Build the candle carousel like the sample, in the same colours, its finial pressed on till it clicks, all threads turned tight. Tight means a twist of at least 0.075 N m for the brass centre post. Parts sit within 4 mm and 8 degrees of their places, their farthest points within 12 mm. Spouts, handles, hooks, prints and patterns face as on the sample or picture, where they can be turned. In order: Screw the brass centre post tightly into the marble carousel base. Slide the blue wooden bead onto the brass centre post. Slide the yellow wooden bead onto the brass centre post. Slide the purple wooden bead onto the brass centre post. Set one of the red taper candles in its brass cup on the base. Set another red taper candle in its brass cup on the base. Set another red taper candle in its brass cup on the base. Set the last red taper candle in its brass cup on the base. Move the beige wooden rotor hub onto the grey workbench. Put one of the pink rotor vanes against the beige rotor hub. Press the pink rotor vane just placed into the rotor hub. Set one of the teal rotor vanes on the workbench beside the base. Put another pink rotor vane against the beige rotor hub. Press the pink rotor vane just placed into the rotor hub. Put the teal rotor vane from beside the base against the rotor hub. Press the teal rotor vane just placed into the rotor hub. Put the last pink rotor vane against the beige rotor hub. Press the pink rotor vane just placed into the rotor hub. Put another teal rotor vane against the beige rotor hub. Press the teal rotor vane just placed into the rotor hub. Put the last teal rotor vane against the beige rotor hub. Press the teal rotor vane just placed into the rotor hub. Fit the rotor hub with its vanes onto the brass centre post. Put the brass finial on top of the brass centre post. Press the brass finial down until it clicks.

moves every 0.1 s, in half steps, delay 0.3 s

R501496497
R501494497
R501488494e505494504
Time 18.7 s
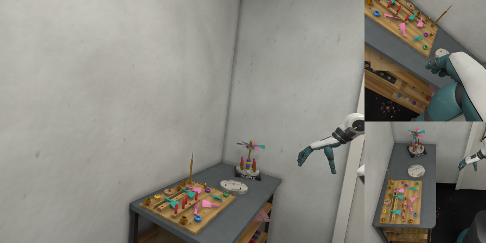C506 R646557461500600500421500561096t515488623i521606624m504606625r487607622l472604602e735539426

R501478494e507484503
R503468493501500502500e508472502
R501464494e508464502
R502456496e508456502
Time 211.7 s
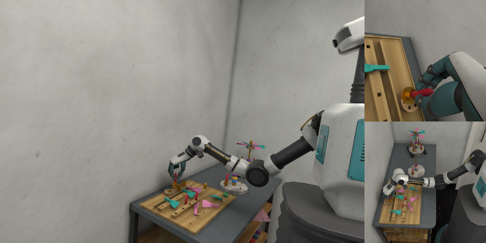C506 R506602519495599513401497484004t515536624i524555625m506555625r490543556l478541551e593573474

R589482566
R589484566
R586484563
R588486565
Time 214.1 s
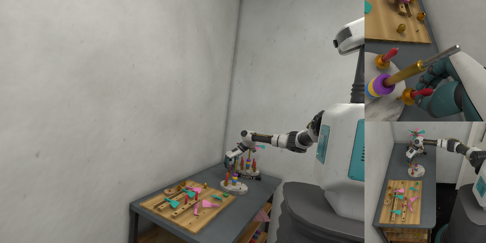C506 R589606585495599513401498483005t515536624i523556625m506555626r490543556l478541551e655542518

hold
hold
hold
R501494494
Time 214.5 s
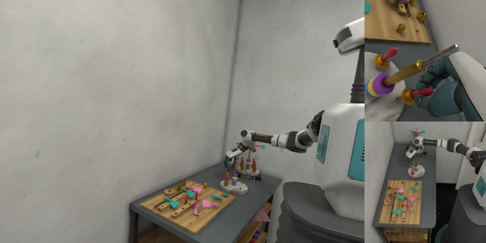C506 R589606585495599513401498483004t515536624i523556625m506556626r490543556l478541551e655542518

hold
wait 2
R500512493501500502500
R502528492504500502500
R502528492
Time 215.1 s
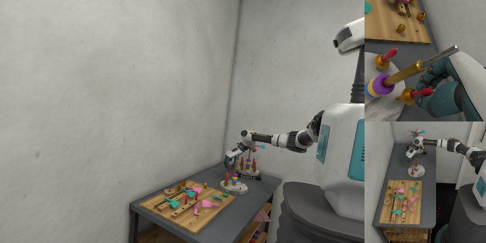C506 R589606585495599513401498483004t515536624i523556625m506556626r490543556l478541551e655542518

R499514496
R499512496
R499516496
R499510496
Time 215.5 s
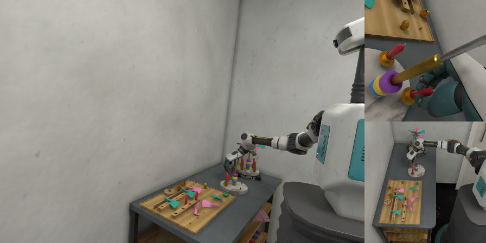C506 R590611584494599515401497483004t515536624i523556625m506556626r490543556l478541551e655545517

R499502496
hold
hold
Rt500505498i500498499m500497498
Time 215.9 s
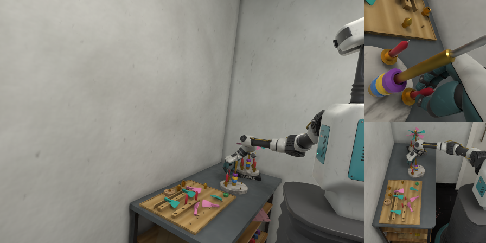C506 R589614585494599515401497483004t515536624i523556625m506556626r490543556l478541551e653547516

Rt501500500i500499500m500499500
Rt500498500i500502500m500502500
Rt500496500i500504500m500504500
R502496496t500493500i500508500m500510500r500499502l500499501
Ri500509500m500510500r500497503l501497503
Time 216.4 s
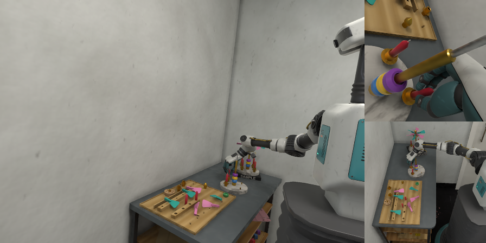C506 R589614585494599515401497483006t515535624i524556625m506556626r490543556l478541551e653547516

Rt500497500i500505500m500505500r500498506l501498505
R499494496r500499504
Rm500498500r500500503
R499494496r500500502l500501503
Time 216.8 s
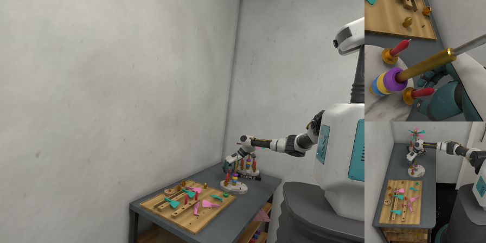C506 R590614585494599515401497483021t515529624i524564625m506566626r490540558l478539553e653547516

R499488496r500500502
R499480496r500500502
R492466495r500500502l500500502
R481452493497500499500r500500502
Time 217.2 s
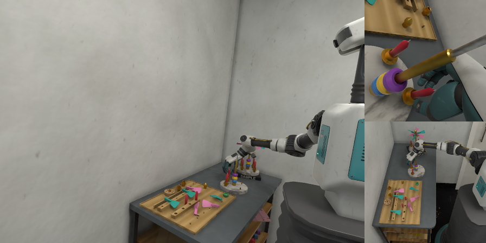C506 R590614584494599515401497483021t515529624i524565625m506564626r490540563l478539557e653547516

R462444489494500499500t500499500m500501500r500500502
R439442480493500497500l501499500
R420450466492500498500
R410462454489500498500
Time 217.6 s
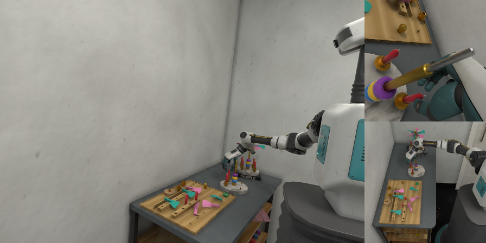C506 R587607584495599513401497483021t515529624i524565625m506564626r490540565l478540559e654544517

R409476440489500498500
R408484431491500497500
R413492425491500497500
R418496422490500499500
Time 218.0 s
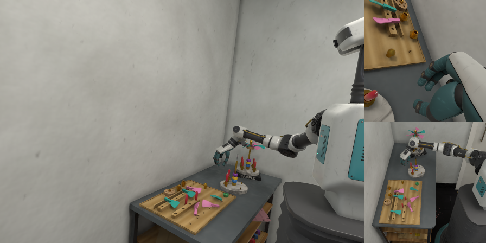C506 R570598577496600506401498483022t515528624i524565625m506565626r490540566l479539559e645548517

R422500417490500499500
R425502415492500498500
R428506411492500498500
R432510411492500498500
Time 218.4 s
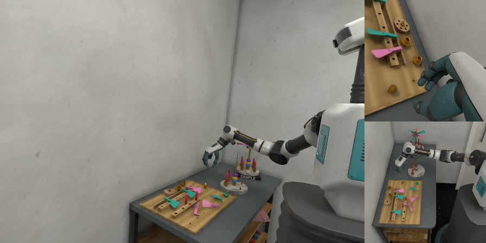C506 R552598561498600499401498484022t515528624i524565625m506565626r490540566l479539559e633557512

R433512408492500498500
R437512407492500498500
R441516402492500498500
R446518399493500497500
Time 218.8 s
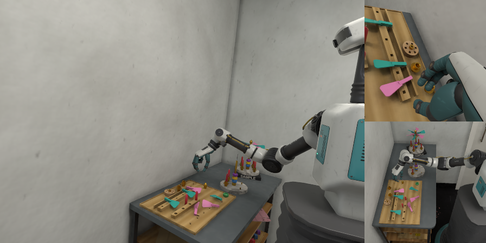C506 R537600542500600493401499484022t515528624i524565625m506565626r490540566l479539559e622565503

R453520399494500499500
R462524398494500499500
R473526400494500499500
R485524412494500499500
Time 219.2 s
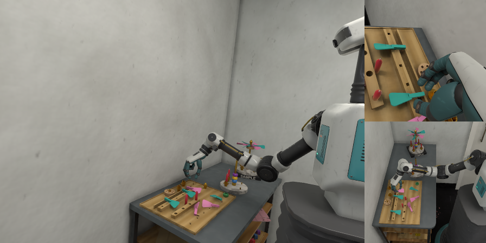C506 R524604522502599487401500484022t515528624i524565625m506565626r490540566l479539559e612573491

R493518431
R501512454497500499500
R502506475
R502502489
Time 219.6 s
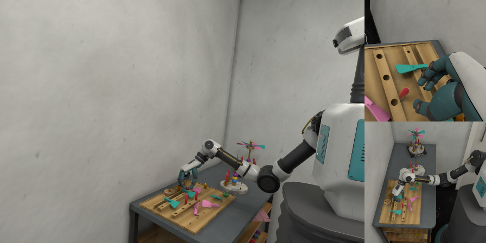C506 R519610502503599484401500484022t515528624i524565625m506565626r490540566l479539559e608580478

hold
R501496497
hold
hold
hold
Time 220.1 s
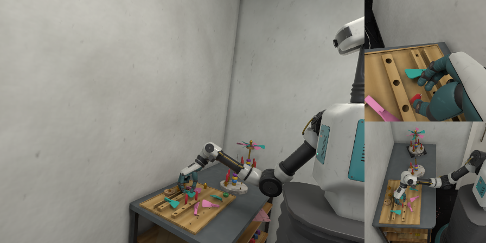C506 R519611498503598483401500484022t515528624i524565625m506565626r490540566l479539559e608582473

hold
R502498499
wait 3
R501508497
R501520497
R502534499
R500540500t500501500m500499500
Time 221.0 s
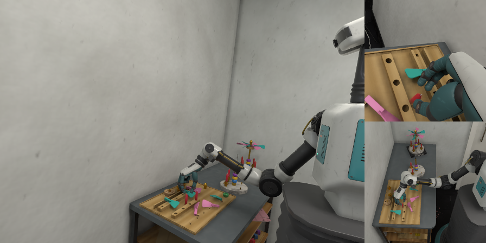C506 R519612498503598483401500484022t515528624i524565625m506565626r490540566l479539559e608582473

R501534497t500505499i500499500m500497499r500500499
R501520497t500503500i500498501m500498500r499500500
Rt500504499i500499500m500498499r500500499
R502500499t500498500i500501500m501500500r500500501
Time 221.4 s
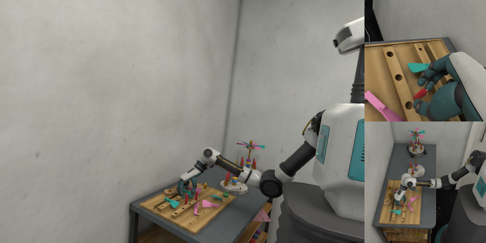C506 R519620498503598482401500484021t515529624i524565625m506565626r490540566l479539559e608583472

Rt500499500i500499500
Rt500502500i500496500m500496500
hold
Rt500503500i500495500m500495500
Rt500503500i500495500m500496500
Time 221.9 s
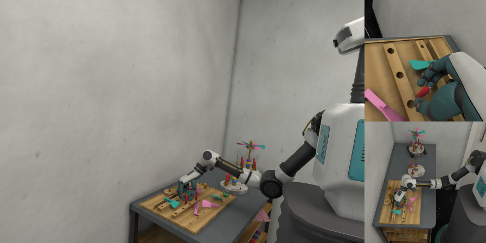C506 R519622499503598483401500484018t515531624i524564625m507563625r490540566l479539559e609583472

Ri500495500m500496500
Rt500503501i500495500m500501500
Rt500498500i500495500m500501500
Rt500501499i500499499m500498499
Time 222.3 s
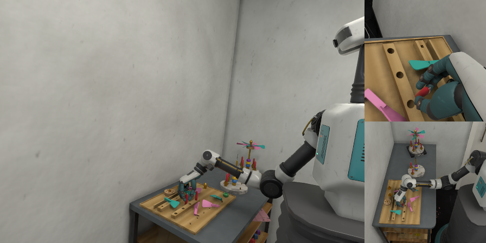C506 R519622499503598483401500484009t515534624i524557626m506558625r490540566l479539559e609583472

Rt500506498i499498499m500495499r500500498l500501499
Rr500500497l501500497
Rt501508498i499498499
Rr500500497l501500497
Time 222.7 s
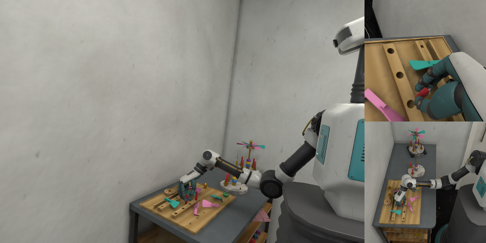C506 R519622499503598483401500484007t515533624i524554625m506557625r490540566l479539559e609583472

Rm499496498r500500497
Rt500506498r500500497l500500498
Rr500500497l500500498
Rr500500497l500501498
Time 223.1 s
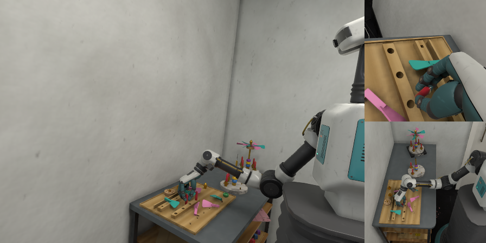C506 R519622499503598483401500484006t516535624i523555625m507557626r490540563l479539556e609583472

R501492497
R501484497
R500474500r500501499l500501499
R498464508501502502500
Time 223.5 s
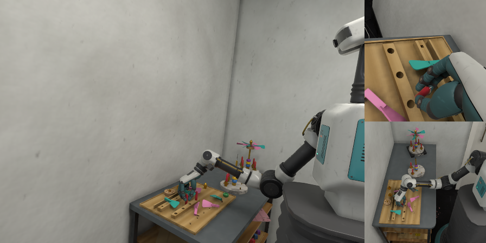C506 R519622499503598483401500484005t516535624i523554625m506557625r490540559l479540553e609583472

R496452524499508503500
R491446544498514501500r499501499l500501499
R484444570498518501500
R480454587499522503500
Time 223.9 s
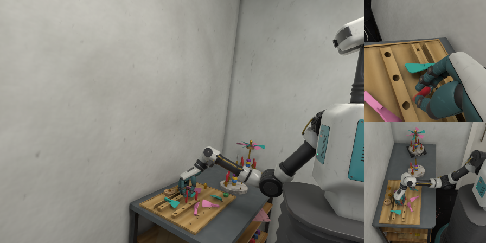C506 R519616500502598483401499485005t516535624i523554625m506557625r491540558l479541552e608583473

R477464601498524504500r500502499
R477480601498524504500
R478494598499524503500
R482508579501520502500t499507498i499497499m500495498
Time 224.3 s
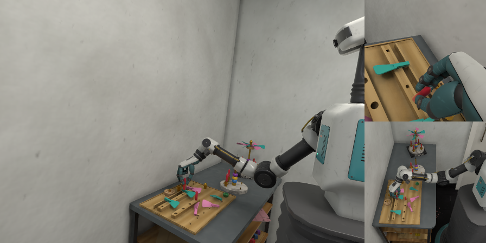C506 R515607516498598481400498500005t516535624i523554625m506557625r490541557l478542552e605576482

R488516558502516503500t499508498i499496499
R493520533502510503500t499509497m500494497r500500499
R498514516
R499506503t500508498i500497499l500500499
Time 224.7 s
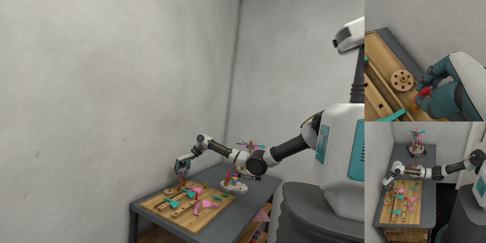C506 R510607535493598480401496515005t515535624i523554625m506557625r490543557l478542551e598566490

Rt500506498i500498499m500495498
hold
Rr500500501l501500501
hold
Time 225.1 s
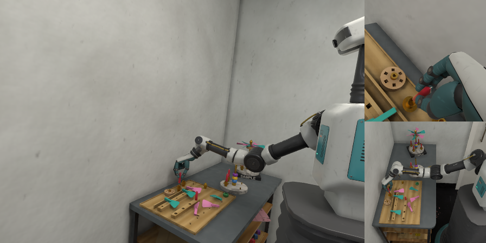C506 R509610539492598481402495518005t515535624i523554625m506556625r490543556l478542551e596563491

R502504496502500499500
R501514494503500498500
R501518494504500499500
R501514494
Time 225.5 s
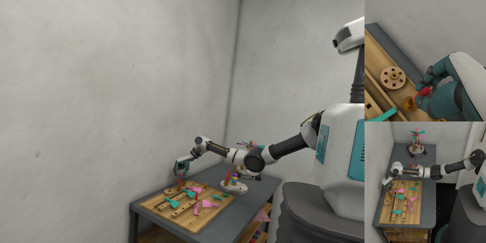C506 R509610539492598481402495518005t515535624i524554625m506557625r490543557l479542552e596563491

R502510496
R501508497
R501506497
Rt500507498
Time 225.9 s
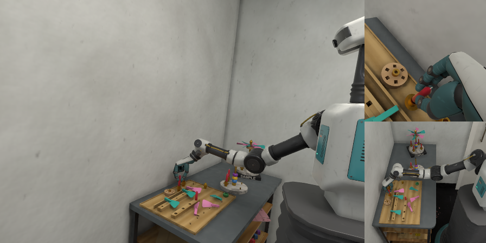C506 R509614539492598483402495518005t515535624i524554625m506557625r490543557l479542552e595564490

Rt500508498i499497499m500494497r500500499
R503502498t500509498l500500499
hold
R503506498t500514495i499495498m499491496
R502512496t501516494i499493497m499490495
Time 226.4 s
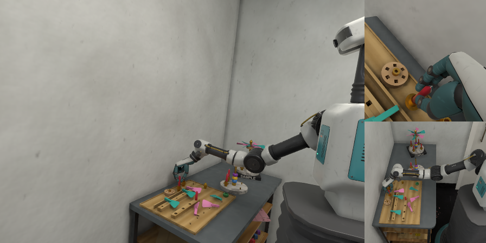C506 R509615539492598484402495518005t515535624i524554625m506556625r490543557l479542552e595563490

R502518496t501517494
R504524495
R504522495i498494498r499501500
hold
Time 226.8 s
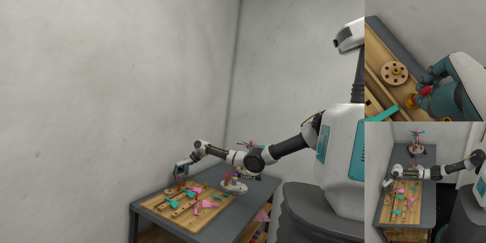C506 R509616539492598484402495518004t516536624i524553625m506556625r490542556l478542551e594563490

hold
R502508496t500515495
R503502498t499513496i499495498m499491496
R504488502t499511496i499496498m499492496
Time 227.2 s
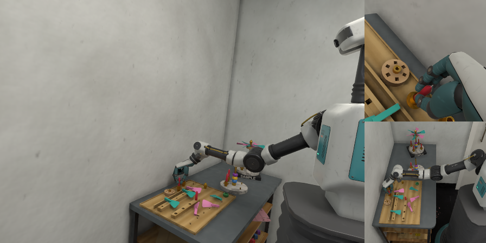C506 R509618539491598484402494518003t516537623i524553625m506556625r490543556l478542551e594563489

R508472512t499511497i499497499
R518452531500498500500t499508498i499498500m500493497
R532438546500496500500t499506499i500499500m500494498
R552436557500494500500t499506498
R568440563500494500500t499508498i500498499m500494497
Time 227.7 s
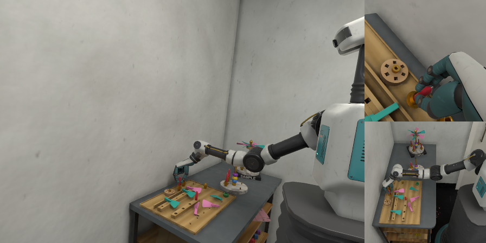C506 R509616540492598483402495518004t515536624i524553625m506556625r489543556l478542551e594562490

R579442566501494502500t499509497i499497499m500493496
R587446560501494502500t499510497
R593454554500494500500
R597458549
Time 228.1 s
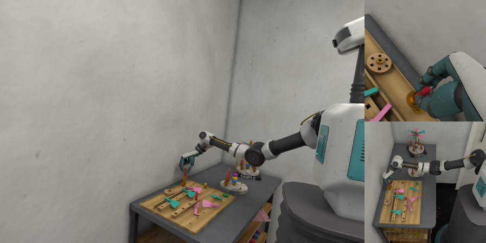C506 R519605552493598483401495515005t515536624i524554625m506556626r489543556l478542551e600557499

R601462544500496500500t500509497
R604466542500494500500
R607470540
R609474536498496501500
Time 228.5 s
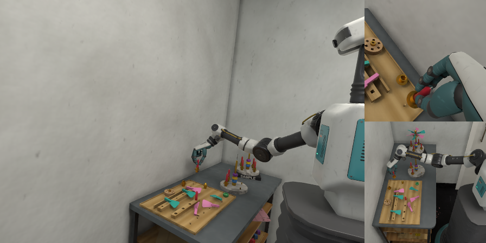C506 R538595565493598483401495511004t515536624i524554625m506557625r489543556l478542551e613554509

R612480532498496501500
R614488528500496500500
R614496521500496500500
R614504517500496500500
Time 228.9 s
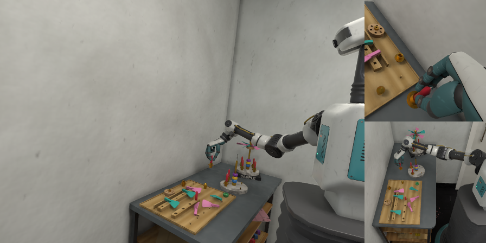C506 R560590574493598483400495507004t515536624i524554625m506556625r489543556l478542551e631548516

R614516509500496500500
R609528498
R597542487500498500500
R582550480500498500500
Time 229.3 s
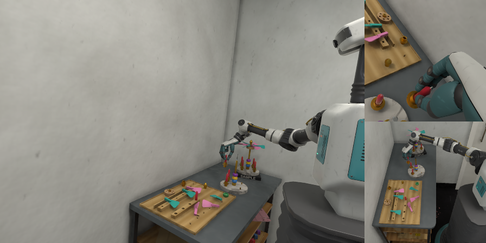C506 R583590580494598483400494504004t515536624i524554625m506556625r489543556l478542551e649539520

R560552478
R540546481497498499500
R520530482
R507514488
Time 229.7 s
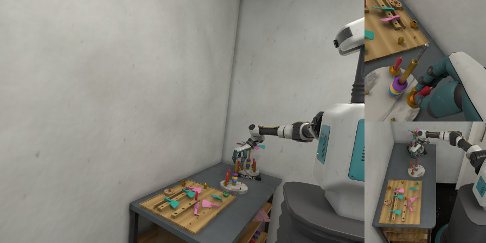C506 R604599580494598483400494502004t515536624i524554625m506556625r489543556l478542551e661529520

R502504492
hold
hold
hold
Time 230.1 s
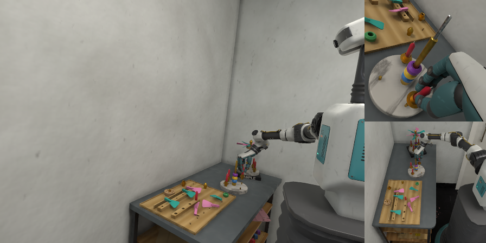C506 R610606578494598482400494502004t515536624i524554625m506556625r489543556l478542551e662531519

hold
R500494493
R499492491
hold
hold
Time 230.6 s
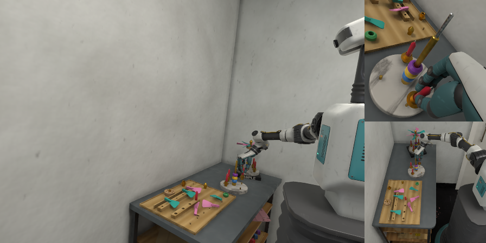C506 R610607578494598482400494502004t515536624i524554625m506556625r489543556l478542551e662532519

hold
R502512492503500501500
R502528492
R502526492
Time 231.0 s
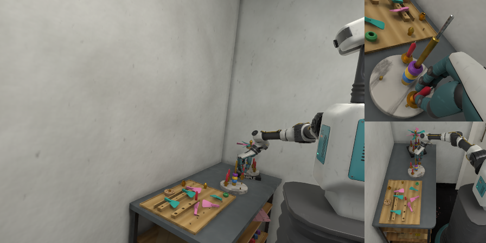C506 R609606578494598482400494501004t515536624i524554625m506556625r489543556l478542551e663531519

R501512494
R501512494502500499500
R498516494
R498510494
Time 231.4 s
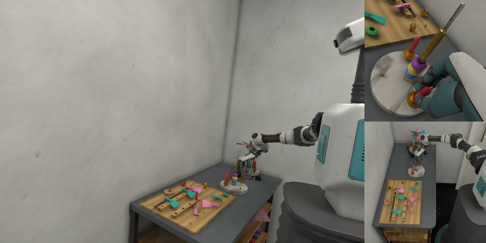C506 R610611577494598483400494501004t515536624i524554625m506556625r489543556l478542551e662535518

R499500496
hold
hold
Rt500507498i500498500m499494498
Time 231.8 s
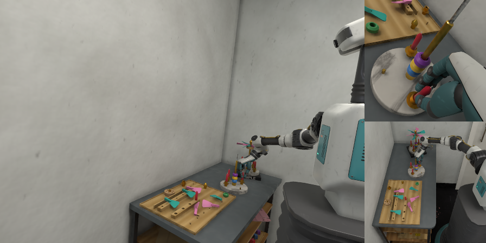C506 R610615577494598483400494501004t515536624i524554625m506556625r489543556l478542551e661539518

Rt500502499i500499500m500498499
Rt500499500i500501500m500501500
Rt500497500i500503500m500503500
Rt500495500i500505500m500505500
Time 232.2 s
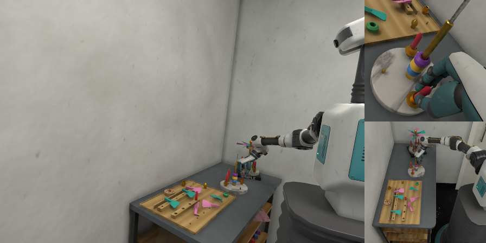C506 R610615577494598483400494501004t516536624i524554625m506557625r489543556l478542551e660539518

Rt499493500i500511499m500507500r500498503l500498504
Rt500496500i500509499r500499503l500499503
Rt500498500i500506500m500503500r500498506l501498506
Rr500499503l501499504
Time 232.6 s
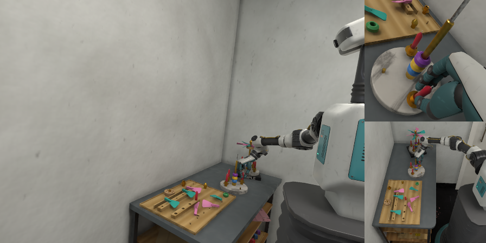C506 R610615577494598483400494501010t516533624i524557626m506560625r489543556l478542551e660539518

Ri500499500r500500502l500500503
R499490496i500499500r500500502l500500502
R499482496
R499474496r500500502l501499502
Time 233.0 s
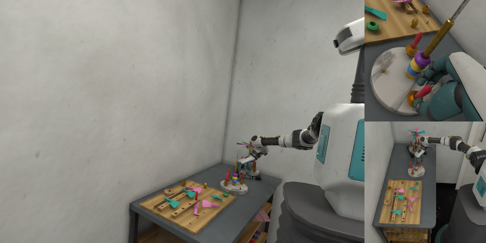C506 R610615577494598483400494501021t515529624i524565625m506565625r490541562l478539556e660539518

R498460501502496499500r500500502l501500501
R494444509502490499500t500499500i500501500m500501500l501500501
R477436513503484501500
R459438510504480499500r500499501
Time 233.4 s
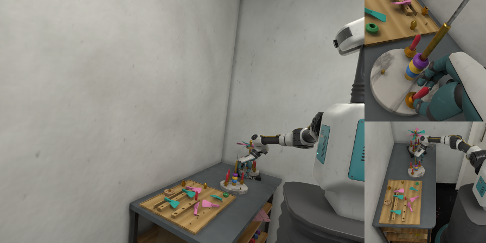C506 R610613578494598483400494501021t515529624i524564625m506565625r490541564l478539558e661537518

R438450500506478498500
R417460487508478497500
R407474470508480497500
R402484456506484498500
